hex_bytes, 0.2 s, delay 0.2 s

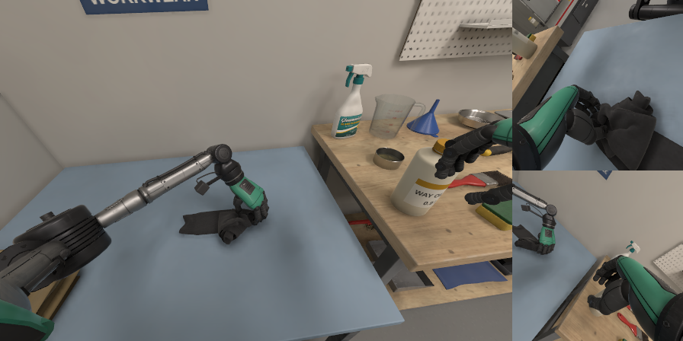R 294 203 209, -9 97 24, -34 -26 90, 30, tips 15 24 124, 21 69 125, 4 69 125, -13 70 122, -28 72 109. L -39 494 375, -9 99 4, -90 -10 43, 32, tips 15 -23 124, 21 -70 126, 4 -70 125, -13 -71 121, -28 -73 109. Base. Head 14 33. Camera 1315, -2 63 77, 100 3 0

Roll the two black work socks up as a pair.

800800800800800800AFA8008008008008008008008008008008008008008008007FE829802800800800D517FF7C77FD80084380180083C8008008398007FF83C800800800800800800
